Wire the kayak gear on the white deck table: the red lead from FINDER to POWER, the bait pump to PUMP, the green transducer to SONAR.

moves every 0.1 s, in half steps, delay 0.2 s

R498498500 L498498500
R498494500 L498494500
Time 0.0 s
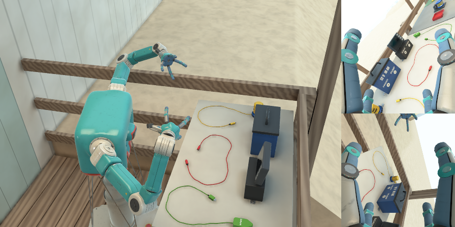C537 R498745560515522596592461494126t500427623i572500623m500572623r428500623e462799495 L498757701541511410410491458126t500573623i573500623m500427623r427500623e416784773

R498486500e498490500 L498486500e508506501
R498476500e496478501 L498476500e514506500
R496468501e496470501 L498468500e514496500
R496460501e496462501 L498460500e514486500
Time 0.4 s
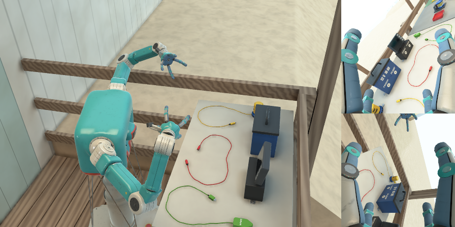C537 R498743560515522596592461494126t500427623i572500623m500572623r428500623e462798495 L498755701541511410410491458126t500573623i573500623m500427623r427500623e417784773

R498452500e498454500 L498450500e514478500
R500444500e500448502 L498444500e518472497
R500446498e500450502 L498446500e516472497
R498452498e498456500 L500454500e510472498
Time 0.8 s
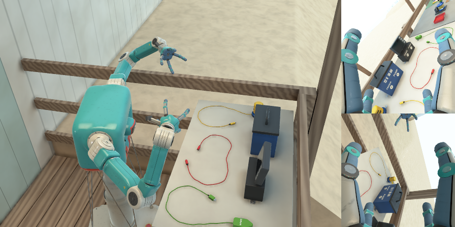C537 R497735560515522596592461494126t500427623i572500623m500572623r428500623e462789495 L498747701541511409410491458126t500573623i573500623m500427623r427500623e421781773

R498460500e496464501 L500460500e508474499
R498460500e496462501 L498460500e508474499
R500454500e498458500 L498454498e510470498
R498460500e498462500 L498458498e508472499
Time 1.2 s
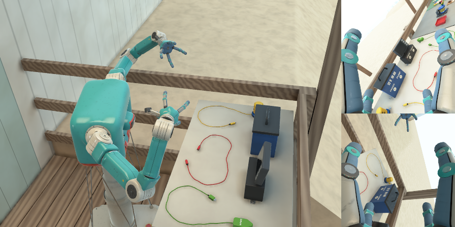C537 R497723560515522596592461494126t500427623i572500623m500572623r428500623e462779495 L498736701541511410410491458126t500573623i573500623m500427623r427500623e423774773

R498462500e498466500 L498462500e506474497
R500460500e498462500 L498460500e508474497
R498456500e498458500 L500456500e510470496
R498456500e498458500 L500454500e508468497
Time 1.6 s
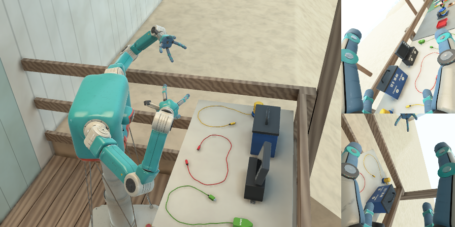C537 R497715560515522596592461494126t500427623i572500623m500572623r428500623e461770495 L498727701541511410410491458126t500573623i573500623m500427623r427500623e425768772

R498454500e500456500 L498454500e510468496
R500458500e500460500 L498458500e508474497
R500456500e500460500 L498458500e510472496
R498460498e498464500 L498462500e508474497
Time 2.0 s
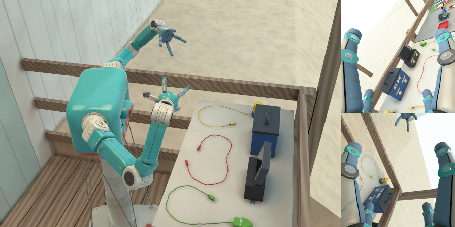C537 R497705560515522596592461494126t500427623i572500623m500572623r428500623e461760496 L498718701541511409410491458126t500573623i573500623m500427623r427500623e427761772

R498460498e498462500 L500460500e510474496
R498458500e498460500 L498456498e511472496
R498458500e500460500 L498458500e511474494
R498460500e498464500 L498460500e511476494
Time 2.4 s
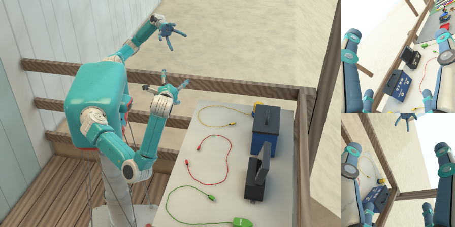C537 R498697560515522596592461494126t500427623i572500623m500572623r428500623e461752496 L498709701541511409410491458126t500573623i573500623m500427623r427500623e430755771

R498466500e496468499 L498466500e509480492
R498476500e496478499 L498476500e509490494
R498486500 L498486500e513502494
R500494500 Le510504496
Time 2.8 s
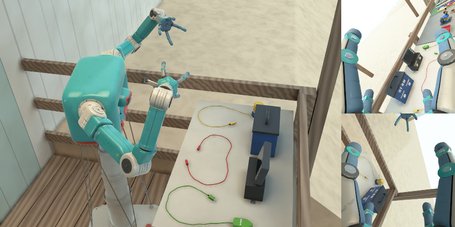C537 R498689560516522596592461494126t500427623i572500623m500572623r428500623e460743496 L498702701541512409410491458126t500573623i573500623m500427623r427500623e432749769

hold
hold
hold
B503500498
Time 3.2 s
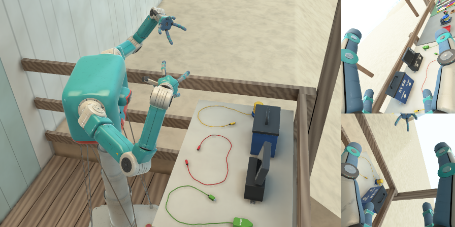C537 R498688560516522596592461494126t500427623i572500623m500572623r428500623e460742496 L498701701541512409410491458126t500573623i573500623m500427623r427500623e434749769

B513500493
L504498499 B527500484
B539499476
R516502497 B548499470
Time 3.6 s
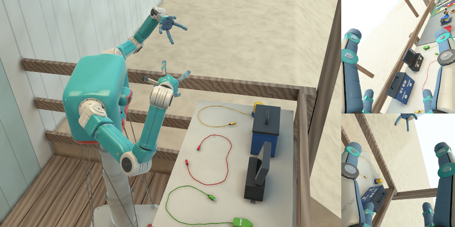C537 R499688559517522596592461493126t500427623i572500623m500572623r428500623e462742495 L501700700540511409409491459126t500573623i573500623m500427623r427500623e437749768

B555499466
R496496501 B558498465
B558497469
B554496473
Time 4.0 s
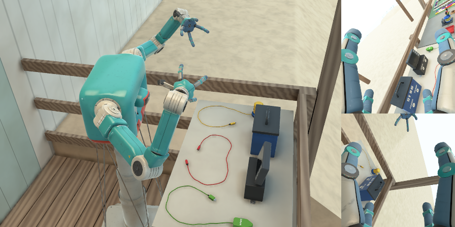C537 R516688549525522594591461485126t500427623i572500623m500572623r428500623e472742490 L531701690532511406406491467126t500573623i573500623m500427623r427500623e469749764

B545496480
R494496502 B533496492
B520495504
hold
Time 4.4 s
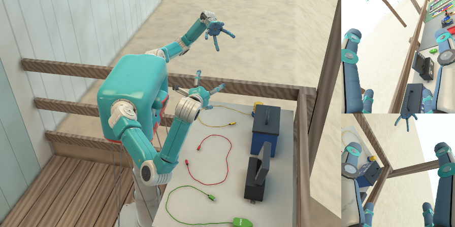C537 R531689537535522591589462475126t500427623i572500623m500572623r428500623e479742483 L561701675521512403403490478126t500573623i573500623m500427623r427500623e508749756

hold
hold
hold
hold
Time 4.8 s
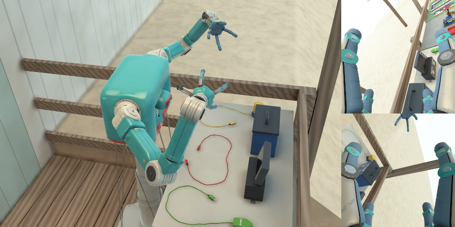C537 R534688538534522591589461477126t500427623i572500623m500572623r428500623e485742482 L561701677523511403403491476126t500573623i573500623m500427623r427500623e512749755

hold
hold
hold
hold
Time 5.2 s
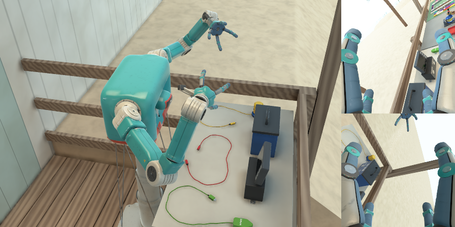C537 R535688538534522591589461477126t500427623i572500623m500572623r428500623e486742482 L562701677523512403403491476126t500573623i573500623m500427623r427500623e512749755

hold
B500500500 E502505
E508526
E517558
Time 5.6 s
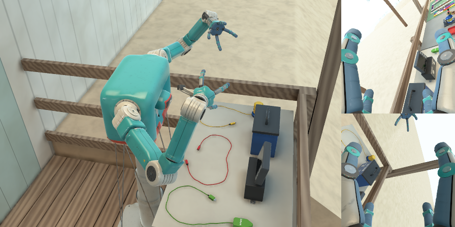C537 R535688538534522591589461477126t500427623i572500623m500572623r428500623e486742482 L562701677523512403403491476126t500573623i573500623m500427623r427500623e511749755

E526589
E531607
E531607
E526589
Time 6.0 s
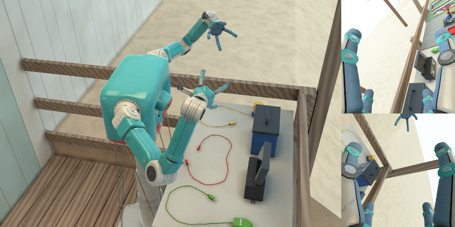C537 R534688538534522591589461477126t500427623i572500623m500572623r428500623e486742482 L562701677523512403403491476126t500573623i573500623m500427623r427500623e512749755

E516556
hold
hold
hold
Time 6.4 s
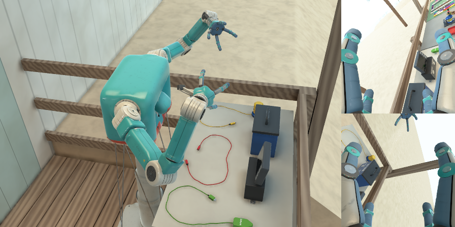C537 R534688538534522591589461477126t500427623i572500623m500572623r428500623e486742482 L562701677523512403403491476126t500573623i573500623m500427623r427500623e511749755

hold
hold
hold
L510514490t500496500i496500500m500504500r504500500
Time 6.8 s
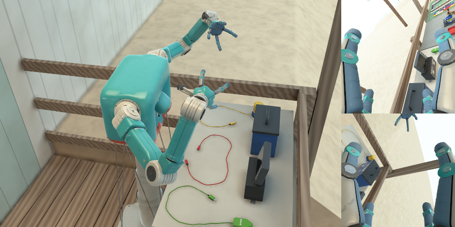C537 R534688538534522591589461477126t500427623i572500623m500572623r428500623e486742482 L562701677523512403403491476126t500573623i573500623m500427623r427500623e511749755

L523536480502500498500t500488500i488500500m500512500r512500500
L531558470505502495500t500488500i488500500m500512500r512500500
L532572464511504492500t500490500i489500500m500511500r511500500
L526580465516508489500t500494500i489500500m500511500r511500500
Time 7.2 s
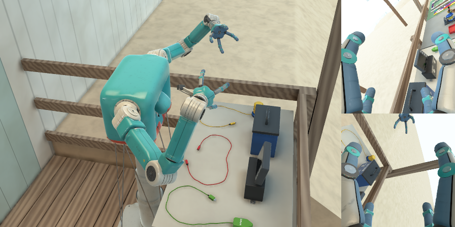C537 R534688538534522591589461477126t500427623i572500623m500572623r428500623e486742482 L565707674523512403403492476116t500565624i565500624m500435624r435500624e512751754

L516582467520510484500t500495500i489500500m500511500r511500500
L511582470521510482500t500495500i489500500m500511500r511500500
L507580470521512482500t500494500i489500500m500511500r511500500
L503580471522512484500t500493500i489500500m500511500r511500500
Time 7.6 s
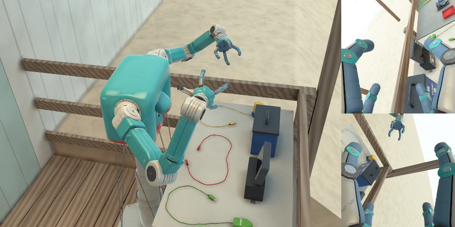C537 R534688538534522591589461477126t500427623i572500623m500572623r428500623e486742482 L570725666518522404402505482094t500556624i552500623m500448623r448500623e515758750

L501580473522512484500t500492500i488500500m500512500r512500500
L499584474522514484500t500491500i488500500m500512500r512500500
L497582472522516484500t500491500i488500500m500512500r512500500
L493582471520516484500t500490500i487500500m500513500r513500500
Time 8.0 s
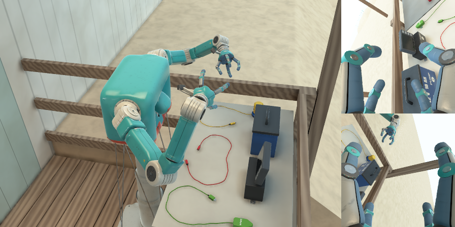C537 R534688538534522591589461477126t500427623i572500623m500572623r428500623e486742482 L571744660513535407402519494073t500547624i539500624m500461624r461500624e517763747

L491582471520516484500t500488500i494500500m500506500r506500500
L487580474520516484500t500487499i494500499m500506499r506500499
L485580474518518485500t500490499i498500499m500502499r502500499
L481580475518518485500t500490496i482500493m500518493r518500493
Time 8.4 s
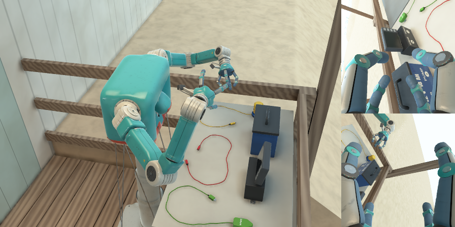C537 R534688538534522591589461477126t500427623i572500623m500572623r428500623e486742482 L570763653506548412405531510048t500534624i527500624m500473624r473500624e518768743

L479580475518518485500t500497500i498500500m500502500r502500500
L475580476518520485500t500492498i489500496m500511496r511500496
L471578477518520487500t500479491i475500485m500525485r525500485
L468576479518522487500t500500501i501500501m500499501r499500501
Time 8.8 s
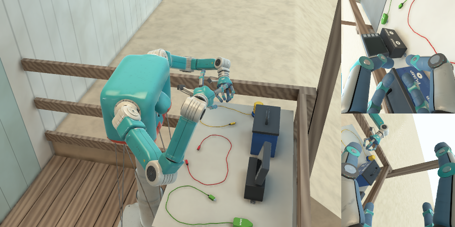C537 R534688538534522591589461477126t500427623i572500623m500572623r428500623e486742482 L565782648500558419412539528030t500524622i519500621m500481621r481500621e517773740

L466574480518522487500i513500505m500487505r487500505
L464570482518522487500m500484507
L463568484518524487500t500505502
L465558488514522489500e505506491
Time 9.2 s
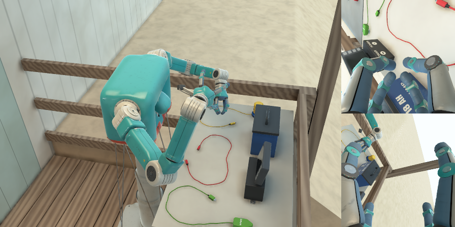C537 R534688538534522591589461477126t500427623i572500623m500572623r428500623e486742482 L558800643494569427423543547025t500521622i517500621m500483621r483500621e517777737

L467546488511520492500e523470506
L467540488511520492500e552418519
L470536493511518492500e568390514
L471536499509516494500e563398501
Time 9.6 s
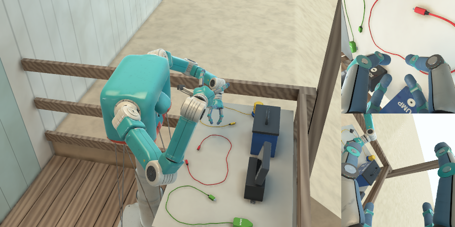C537 R534688538534522591589461477126t500427623i572500623m500572623r428500623e486742482 L550812640488576437436543564034t500524623i524500623m500477623r476500623e519776736

L471536499509516496500e547436488
L465540496511516496500e527482481
L460544493511518494500e514512477
L462536491508516497500
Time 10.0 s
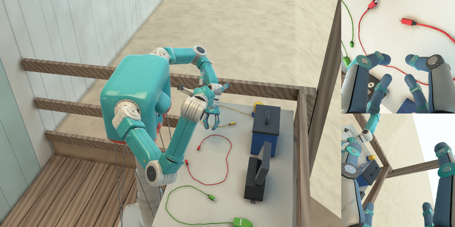C537 R534688538534522591589461477126t500427623i572500623m500572623r428500623e486742482 L544821640484581444447540574034t500524623i524500623m500477623r476500623e532756737

L470526491506510497500
L483514493
L493504497500502500500
hold
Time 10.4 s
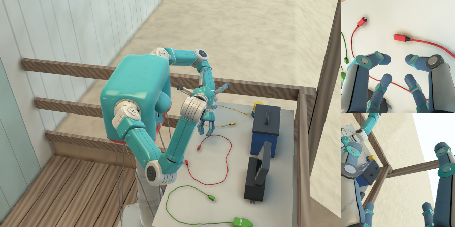C537 R534688538534522591589461477126t500427623i572500623m500572623r428500623e486742482 L537829638481585450455538581034t500524623i524500623m500477623r476500623e534759732

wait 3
L498496500
L498494500
hold
hold
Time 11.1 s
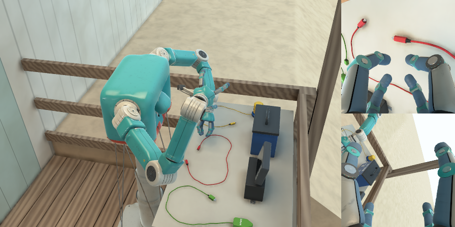C537 R534688538534522591589461477126t500427623i572500623m500572623r428500623e486742482 L536829638481585450456538581034t500524623i524500623m500477623r476500623e534760732

hold
L487512496
L476526490
L469538483502502500500
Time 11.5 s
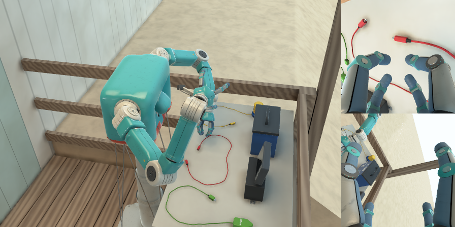C537 R534688538534522591589461477126t500427623i572500623m500572623r428500623e486742482 L536829638481585450456538581034t500524623i524500623m500477623r476500623e535760732

L468542481
L474538480
L481532483
L487528484
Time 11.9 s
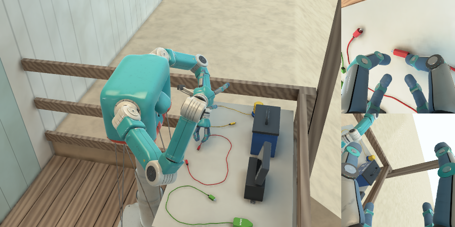C537 R534688538534522591589461477126t500427623i572500623m500572623r428500623e486742482 L530838634480585451457537582034t500524623i524500623m500477623r476500623e533767728

L491524485
L494520491
L497514494
L498506498
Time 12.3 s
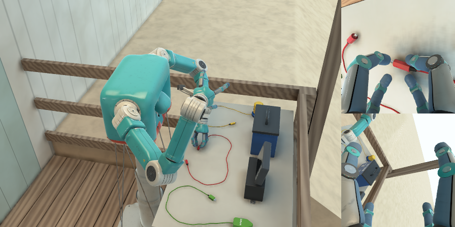C537 R534688538534522591589461477126t500427623i572500623m500572623r428500623e486742482 L527844631480585451457537582034t500524623i524500623m500477623r476500623e532772724

L498502500
Lt500502501
Lt500503501
Lt500499501i497500500m500504500r503500500
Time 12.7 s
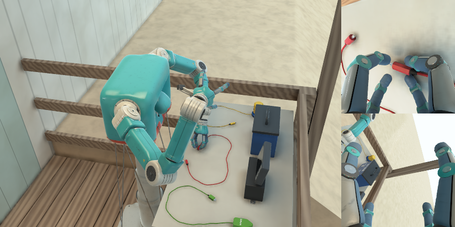C537 R534688538534522591589461477126t500427623i572500623m500572623r428500623e486742482 L527845630481585451457537582032t500522622i524500623m500477623r476500623e532774723

L500502500t500490501i489500500m500512500r511500500
L500504498
Lt500491501i489500501m500508500r511500501
Lt500503500i495500500m500506500r498500500
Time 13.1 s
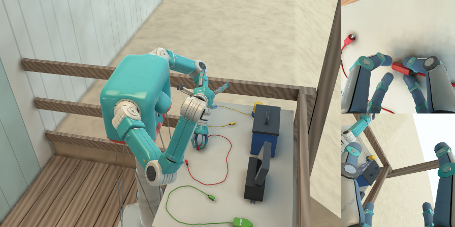C537 R534688538534522591589461477126t500427623i572500623m500572623r428500623e486742482 L527846630481585451457537582020t500516623i519500623m500482624r481500623e532774723

Lt500499499i499500499m500502499r503500499
Lt500483490i481500487m500521487r523500486
Lt500471480i466500470m500534469r538500470
Lt500463467i462500455m500541451r545500450
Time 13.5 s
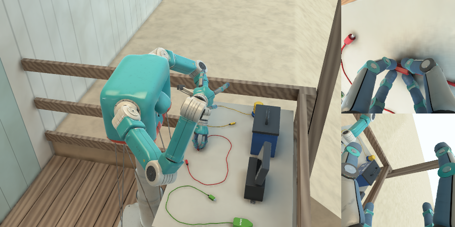C537 R534688538534522591589461477126t500427623i572500623m500572623r428500623e486742482 L527846630481585451457537582013t500515623i512500623m500489623r482500624e532774723

Lt500464467i468500464m500538454
Lt500467470i468500463m500537458r544500451
L498498502
L498492502
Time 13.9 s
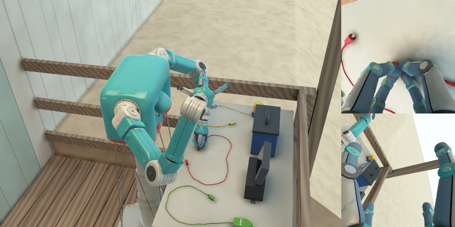C537 R534688538534522591589461477126t500427623i572500623m500572623r428500623e486742482 L527846630481585451457538582003t500510622i502500617m500494618r485500623e532774723

L498478500
L498468500
L498466500
L500470500
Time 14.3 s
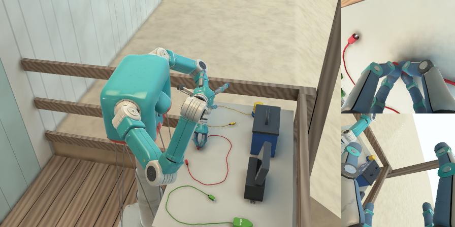C537 R534688538534522592589461477126t500427623i572500623m500572623r428500623e486742482 L527843630481585451457537582003t500510622i502500617m500494618r485500623e533773724

L500482500
L498492500
hold
hold
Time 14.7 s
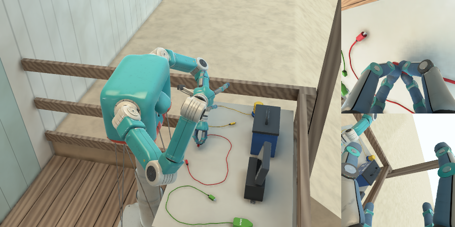C537 R534688538534522591589461477126t500427623i572500623m500572623r428500623e486742482 L527838630480585451457537582003t500510622i502500617m500494618r485500623e534770725

L506496499500494500500
L514494498498484500500
L520492498498476500500
L524490498500470500500
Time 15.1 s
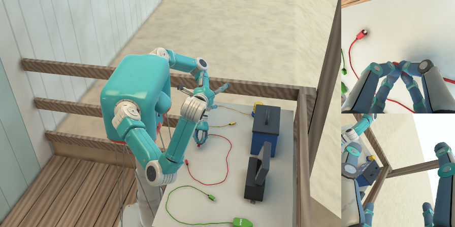C537 R534688538534522591589461477126t500427623i572500623m500572623r428500623e486742482 L528838630482585450454537581003t500510622i502500617m500494618r485500623e534770725

L526488495500466500500
L527488493498464500500
L530488495498464500500
L528488497498464500500
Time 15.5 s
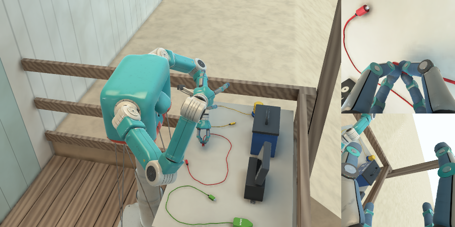C537 R534688538534522591589461477126t500427623i572500623m500572623r428500623e486742482 L534836629494585447436537567003t500510622i502500617m500494618r485500623e531773726

L528488497498462500500
L530488497500462500500
L530488497500464500500
L530488499498464498500
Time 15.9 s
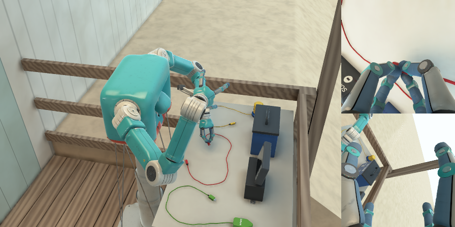C537 R534688538534522591589461477126t500427623i572500623m500572623r428500623e486742482 L541834628509584447420537546003t500510622i502500617m500494618r485500623e527777727

L528488499498464498500
L529488501500464500500
L529488501500462500500
L529488501500462500500
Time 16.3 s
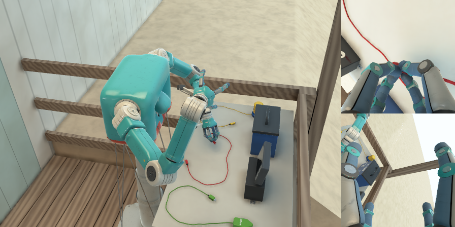C537 R534688538534522591589461477126t500427623i572500623m500572623r428500623e486742482 L549832628523584451410538522003t500510622i502500617m500494618r485500623e524782725

L529488501498464500500
L529488503498464498500
L529488505500464498500
L529486503500464500500
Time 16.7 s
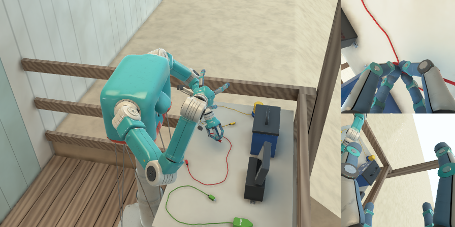C537 R534688538534522591589461477126t500427623i572500623m500572623r428500623e486742482 L556830628536584460407538496003t500510622i502500617m500494618r485500623e523786721

L529486505500464500500
L532486509500464500500
L535486512500464498500
L540486517500464498500
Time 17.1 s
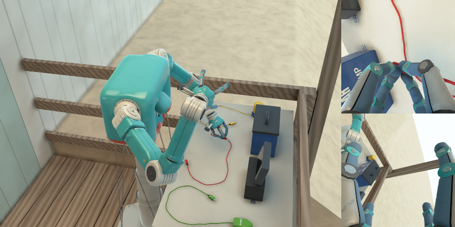C537 R534688538534522591589461477126t500427623i572500623m500572623r428500623e486742482 L563828629546584472412538471003t500510622i502500617m500494618r485500623e522790715

L553484533500468500500e518488497
L564480550500474500500
L563486568500486500500
L555496582
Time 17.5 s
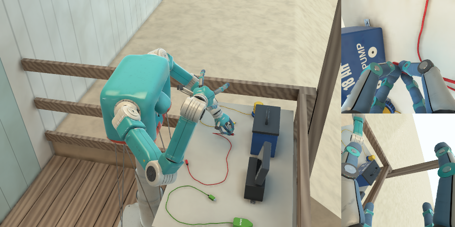C537 R534688538534522591589461477126t500427623i572500623m500572623r428500623e486742482 L574825635552584484423538450003t500510622i502500617m500494618r485500623e524790711

L546510589
L542524588e478482557
L539536568e480494536
L537542546e488500514
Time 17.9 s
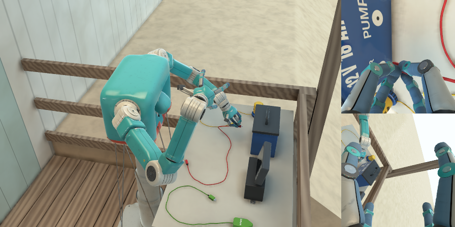C537 R534688538534522591589461477126t500427623i572500623m500572623r428500623e486742482 L586826653552584486425538446003t500510622i502500617m500494618r485500623e525783722

L529536523
L520524509
L508510501
hold
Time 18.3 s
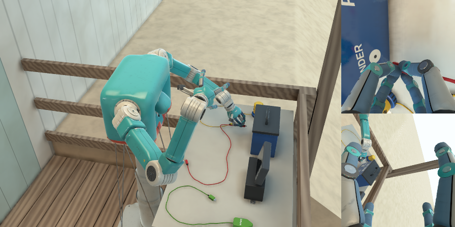C537 R535688538534522591589461477126t500427623i572500623m500572623r428500623e486742482 L593835662552584486425538446003t500510622i502500617m500494618r485500623e522782727

L498498500
hold
L500498500
L504498499500502498500
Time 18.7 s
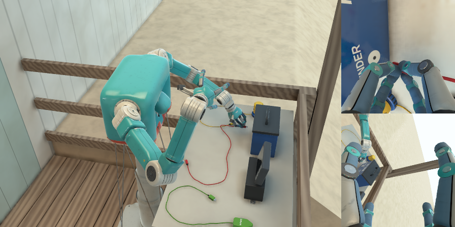C537 R534688538534522591589461477126t500427623i572500623m500572623r428500623e486742482 L594836662552584486425538446003t500510622i502500617m500494618r485500623e522783726

L508496499500506498500
L508496499500506498500
L510498498499506496500
L510498498499506496500
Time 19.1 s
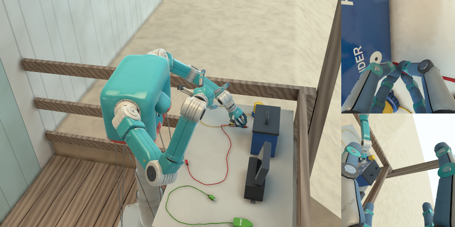C537 R534688538534522591589461477126t500427623i572500623m500572623r428500623e486742482 L596836662553583485424539448003t500510622i502500617m500494618r485500623e523782726

L510496498500506498500
L510496498500506498500
L510498498499504496500
L510498498499504496500
